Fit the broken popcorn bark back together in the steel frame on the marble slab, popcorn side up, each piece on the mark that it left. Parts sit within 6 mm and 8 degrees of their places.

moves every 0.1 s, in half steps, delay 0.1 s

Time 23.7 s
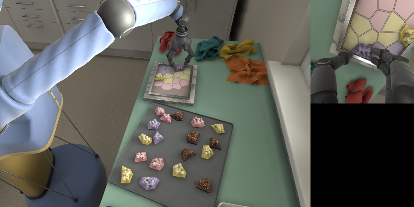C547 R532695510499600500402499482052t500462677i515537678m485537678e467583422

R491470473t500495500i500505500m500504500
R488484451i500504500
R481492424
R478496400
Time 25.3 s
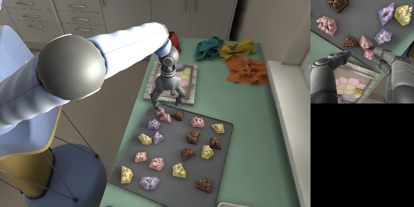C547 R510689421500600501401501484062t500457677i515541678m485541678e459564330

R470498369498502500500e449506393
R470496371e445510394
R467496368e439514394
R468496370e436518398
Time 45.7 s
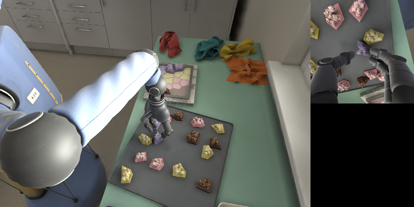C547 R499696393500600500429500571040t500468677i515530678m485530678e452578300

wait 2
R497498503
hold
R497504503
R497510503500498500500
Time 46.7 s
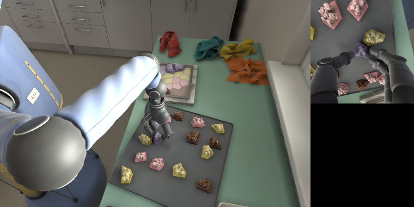C547 R499700393500600500429500570040t500468677i515530678m485530678e453580300

Rt500505500i500495500m500495500
Rt500505500i500495500m500495500
Rt500505500i500495500m500495500
Rt500505500i500495500m500495500
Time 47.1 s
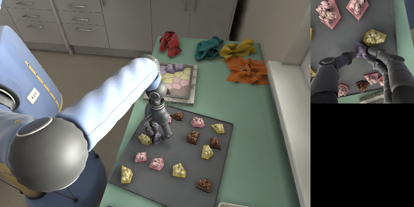C547 R499702393500600500429500570030t500473677i515525678m485526678e454581300

Rt500499500i500495500m500501500
Rt500499500i500495500
Ri500495500m500500499
Ri500498500
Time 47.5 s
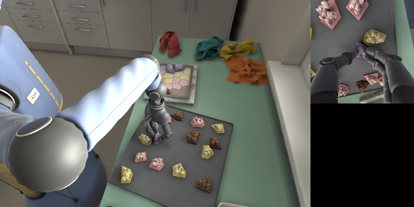C547 R499701393500600500429500570028t500473677i515520678m485526678e454581300

Rt500505498i500499499m500497499
Rt500508498i500497499m500495499
Rt500509497i500496498m500494499
Rt500507498i500495498
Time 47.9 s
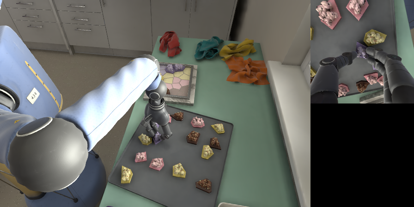C547 R499701393500600500429500570026t500475676i515520678m485525678e454581300

R499492502i500494498
R499482502m500494498
R497464505500498500500e490480500
R499446513500494500500e487470507
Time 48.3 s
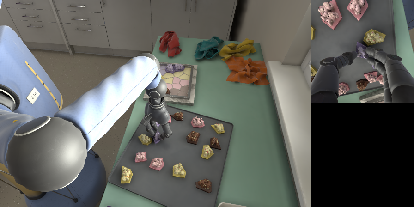C547 R499699393500600501429500570025t500475676i515519678m485525678e454581300

R499436531500484500500e493466522
R500442551500474500500e504466540
R503460580498460500500e521470567
R503480602498446500500e532476589
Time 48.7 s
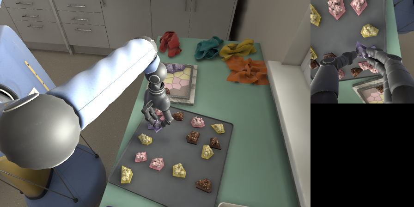C547 R499687402500600501419500558025t500475676i515519678m485525678e452573305

R503492623500436500500e538480606
R504494633500430500500t500508497e538482614
R503496637500428498500e534484621
R502498635501428498500t500507498m500494498e528488621
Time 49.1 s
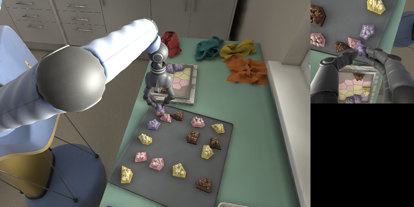C547 R501685429500600499401500512025t500475676i515519678m485525678e460567329

R503498637502426500500e522488622
R505498637502428500500e514490624
R505498637502428500500e507494628
R503498637502428500500e499496630
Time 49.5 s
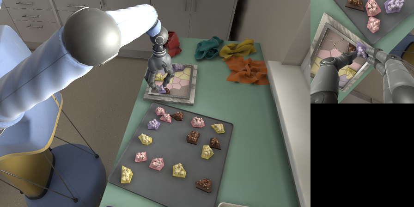C547 R503686459500600499410499457025t500475676i515519678m485525678e465563358

R505498637502428500500e493496631
R505496637503428497500e487498631
R506496632503430497500e480502628
R504498627502432500500e473506626
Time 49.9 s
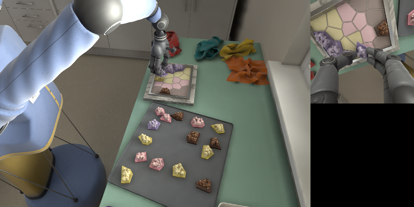C547 R504685489500600500446499416025t500475676i515519678m485525678e463561389

R504500608502442500500
R504502590503452497500
R502508559503468497500
R502514534502482500500
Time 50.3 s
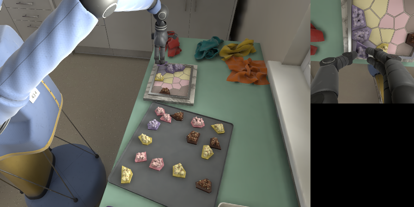C547 R506686511500600500485500401025t500475676i515519678m485525678e457562414

R501520514502492500500
R499522502
R498516499
R500506498
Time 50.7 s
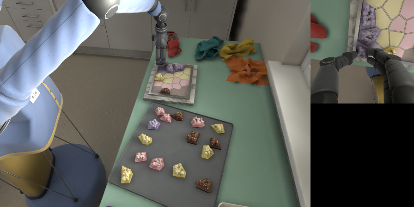C547 R506691515500600500491500400025t500475676i515519678m485525678e457565419

hold
R498498500
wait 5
R498496499
hold
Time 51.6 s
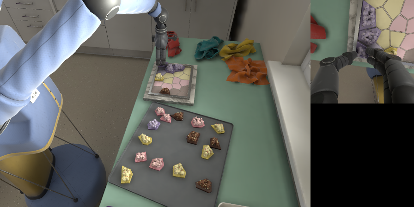C547 R506692515500600501491501400025t500475676i515519678m485525678e458566419

R498498499
hold
hold
R498504500500498498500
R500510502
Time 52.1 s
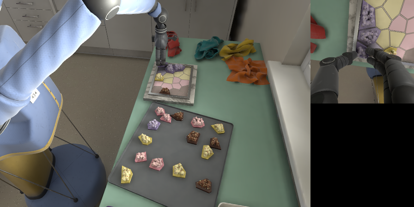C547 R506692514500600501491501400025t500475676i515519678m485525678e458566418

R499514502500498498500
R498516500
R498514500
R498510500t500506499i500496499m500495499
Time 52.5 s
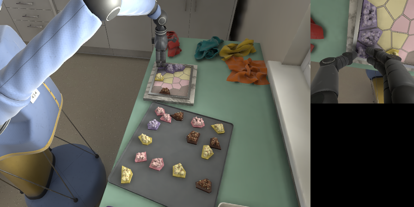C547 R506695514501600500492500400025t500475676i515519678m485525678e458567419

Rt500502500i500499500m500498500
R498496500t500499500i500501500m500501500
R498492500t500498500i500502500m500502500
R498482500t500497500i500503500m500503500
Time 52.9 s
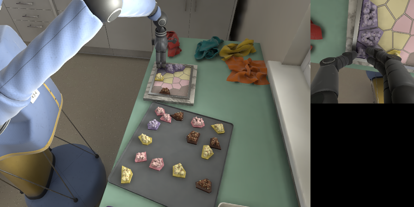C547 R506696515501600500492500400027t500474677i515520678m485525678e459568419

R497468497500502500500
R498458490500506500500t500498500i500507500m500503500
R496468474500516500500t500494500i500512500m500506500
R495482456500530500500
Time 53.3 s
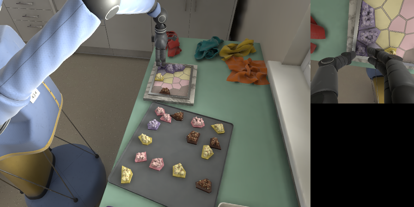C547 R506691514501600500490500400033t500471677i515523678m485528678e457565418

R493492430500548500500
R489496406500564500500
R487496388500576500500e534506387
R486496376500584502500e531508377
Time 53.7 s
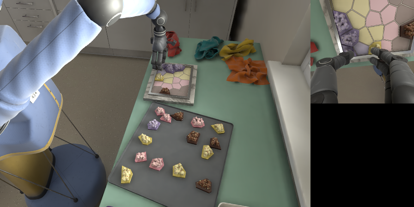C547 R504689499502600500456501410046t500465677i515534678m485533678e462564401

R485498372499588502500e528514372
R486500369499590502500e522520373
R485498374499588502500e514522373
R485496372499588502500e508522372
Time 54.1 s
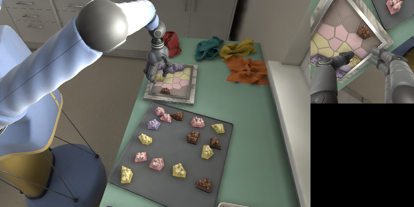C547 R501689471501600501410501456046t500465677i515534678m485534678e467566372

R485498374499588502500e500522376
R487500373498588500500e493522378
R485498374499588502500e485524380
R486498376499588502500e479526380
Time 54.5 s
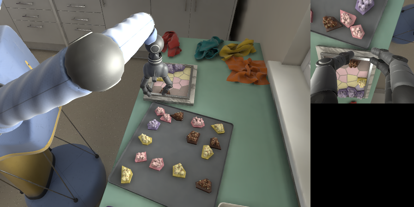C547 R498689442501600501402501522046t500465677i515534678m485534678e467570342

R486500386499578502500e467508401
R488504402499568502500e460490423
R490512424498554500500e473502441
R493522448498538500500e489518457
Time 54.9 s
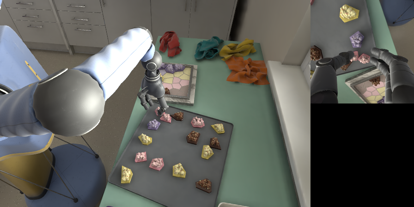C547 R495689417500600501433499574046t500465677i515534678m485534678e459572318

R497524472499520502500
R497522486499508502500
R497516497
R498506500
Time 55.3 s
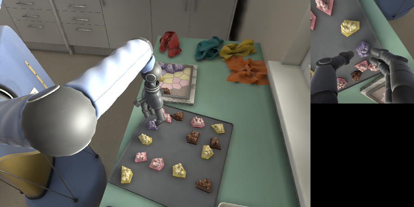C547 R494695409499600501448499586046t500465677i515534678m485534678e457575312

R499500502500500498500
hold
hold
hold
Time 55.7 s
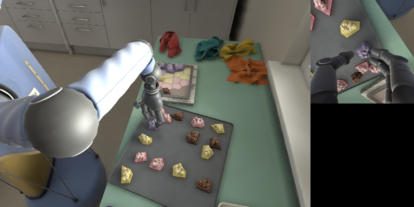C547 R494696409500600501448499586046t500465677i515534678m485534678e458576312

hold
R497496503
R497496505
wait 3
R498504500
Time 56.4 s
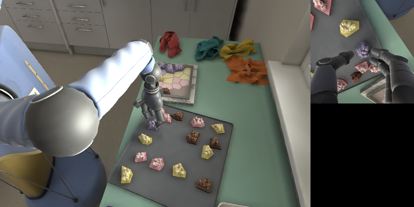C547 R494696409500600501448499586046t500465677i515534678m485534678e458576312

R497512503498502500500
R497516503
R497518503
R498516500
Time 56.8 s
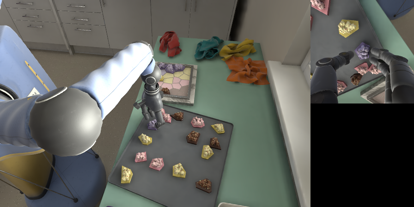C547 R494699409500600500449500586046t500465677i515534678m485534678e459577313

R498510500t500505500i500495500m500496500
R499502502t500513500i500488500m500488500
Rt500513500i500488500m500488500
Rt500502500i500498500m500499500
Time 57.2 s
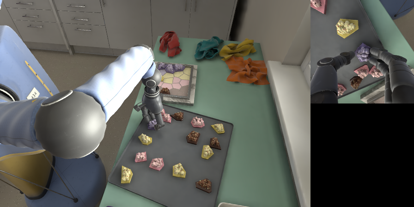C547 R494702409499600500449500586037t500470677i515529678m485530678e460579313

Rt500504497i500499498m500498498
Rt500507496i500496497m500496497
Rt500509497i500494498m500494498
R498492500
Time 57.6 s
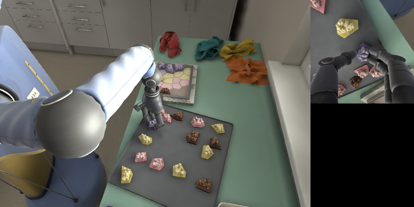C547 R494701409500600500449500586035t500471677i515529678m485529678e460579313

R499484502
R497464505500498500500e487480497
R498448509500494500500
R498440519500482500500
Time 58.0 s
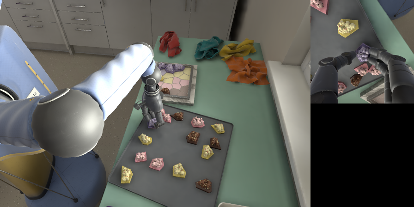C547 R494698409500600500449500586035t500472677i515529678m485529678e459576313

R501442531500468500500
R503458547500452500500
R506474565500436500500e509472562
R507490577498424499500e514472575
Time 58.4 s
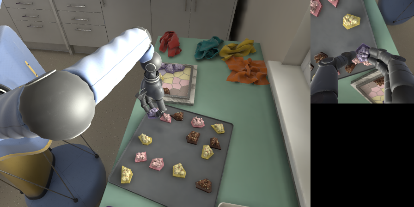C547 R495686416500600501429499571035t500472677i515529678m485529678e457569318

R507496585500416498500e518480582
R505498585500414500500e518484580
R507498585500412500500e514484581
R507498587502412500500e510484582
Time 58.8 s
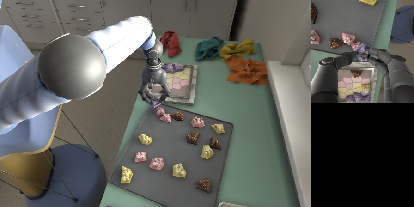C547 R497685434500600499401500516035t500472677i515529678m485529678e461563337

R505498587502410500500e506486583
R507496585502410500500e502486584
R507496587502410500500e498486585
R507496587501412498500e495486588
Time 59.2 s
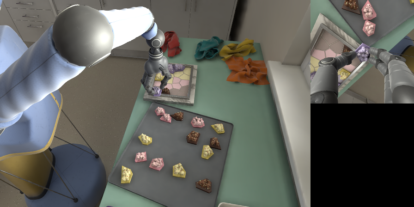C547 R499686452500600500413499450035t500472677i515529678m485529678e462559357

R507498585501412498500e493488588
R507498587502410500500e489488589
R507498587502412500500
R507498587502412500500
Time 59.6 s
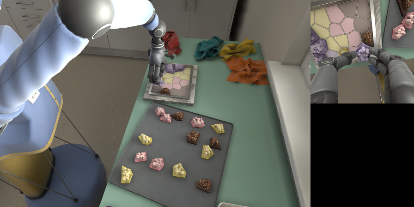C547 R501685472500600500466500406035t500472677i515529678m485529678e459555378

R505498587502410500500
R506498583502416500500
R507498579501420498500e471494590
R504500565501432498500e473496575
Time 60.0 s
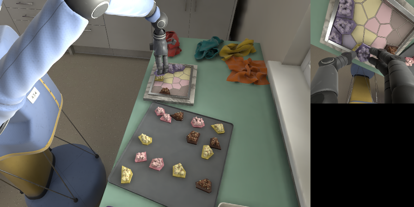C547 R504685491499600500532500405035t500472677i515529678m485529678e455553398

R502502551502446500500e492512551
R502508534502462500500e511524528
R501518520502478500500e518528514
R500522508502490500500e518524506
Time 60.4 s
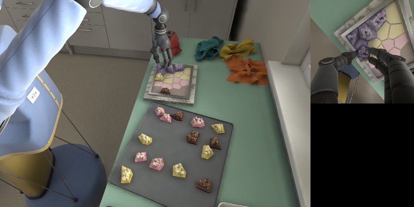C547 R505687502500600500568500427035t500472677i515529678m485529678e452554411

R499520502e515518502
R496512501e516518500
R496506501e518520498
Re512514499
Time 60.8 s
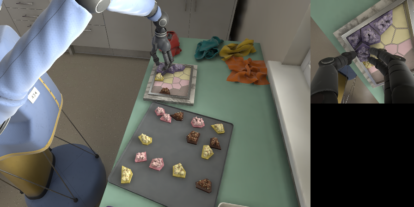C547 R505691504500600501572501430035t500472677i515529678m485529678e454558411

hold
R498498500
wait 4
R498498499
hold
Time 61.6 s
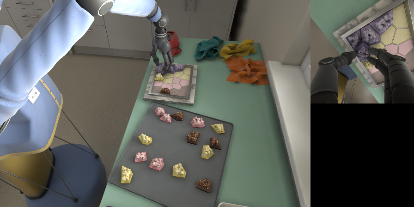C547 R505692504500600501571501430035t500472677i515529678m485529678e456559411

hold
hold
R497504503500498498500
R495510503500496498500
R497516503
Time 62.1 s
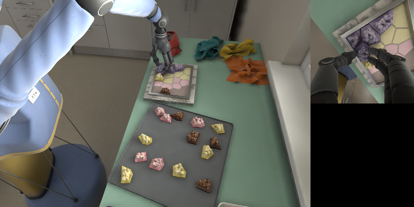C547 R505692503500600501572500430035t500472677i515529678m485529678e456559411

R498518500
R498514500
R498508500t500505499i500495499m500495499
Rt500502500i500498500m500498500
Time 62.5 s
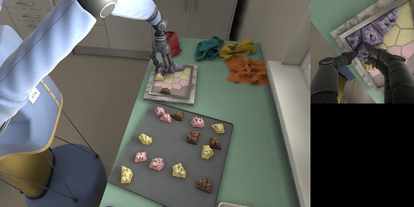C547 R505696504501600501573500431035t500472677i515529678m485529678e457561412

R498496500t500499500i500501500m500501500
R498492500t500498500i500502500m500502500
R498482500t500498500i500502500m500502500
R500468498500502500500
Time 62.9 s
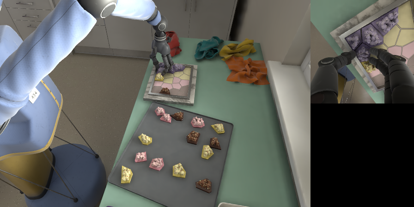C547 R505696504501600501573500431038t500470677i515530678m485531678e457561411

R500460492500506500500t500497500i500501500
R506468476500514500500
R514482457498524500500
R524492432498540500500
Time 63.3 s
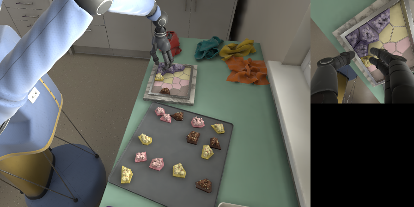C547 R506689501501600501569500427042t500467677i515531678m485532678e455557408

R532496412500554500500
R537496392500564500500
R541496381500572500500
R542498378500574500500
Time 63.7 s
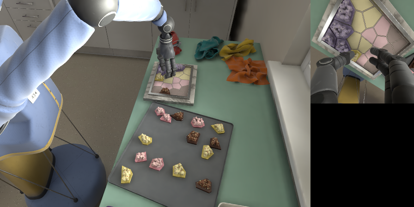C547 R513689482501600501536500407042t500467677i515531678m485532678e461558390

R544498378498574500500
R543498380499572502500e514520408
R543498380498574500500
R543496380498574500500
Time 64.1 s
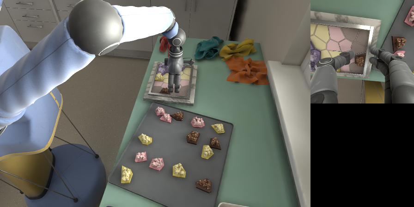C547 R522689454500600501479501402043t500467677i515531678m485532678e465562365

R544496378498574500500
R544496378498574500500
R543498380498572500500e498522424
R544498378498574500500
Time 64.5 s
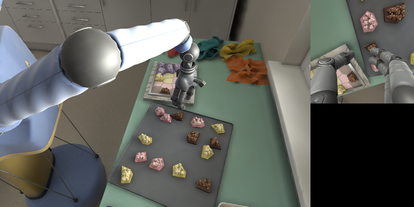C547 R532689426500600501429501429043t500467677i515531678m485532678e465568343

R543496380498574500500
R543498380498574500500
R543496382498572500500e494528442
R539498391498566500500e494524452
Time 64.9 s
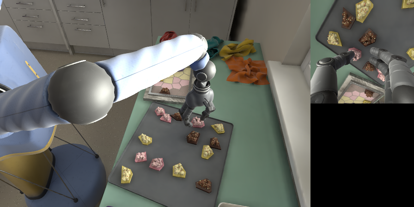C547 R541689399499600502402500480043t500467677i515531678m485532678e463574325

R533502407498556499500
R525512428498544499500
R516522449498532500500
R510524473498518500500
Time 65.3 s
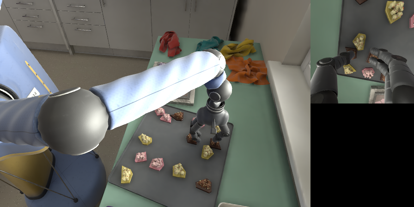C547 R549691377499600502403499524043t500467677i515531678m485532678e461579314

R503522489498508499500
R500514500
R497506503
hold
